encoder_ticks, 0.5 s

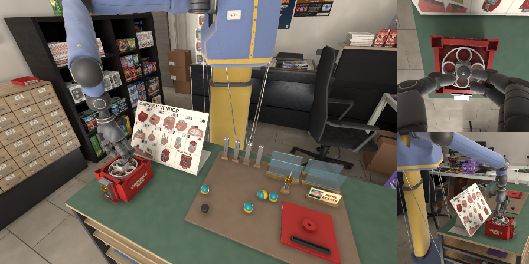R joints 92 65 -121 96 -61 -2 57, 678 -567 149, 0 1 -100, 45 89 1, 30, tips 0 -27 158, 15 26 160, -15 25 160. Torso joints 920. Base. Camera 1244 -208 650, -84 -4 -55, -3 100 -2
3097,2788,677,3142,1354,2025,2698,30,0,-27,158,15,26,160,-15,25,160,920,0,0,2048

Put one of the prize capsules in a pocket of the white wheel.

3103,2791,681,3147,1341,2029,2700,31,0,-27,158,15,25,160,-15,25,159,920,0,0,2048
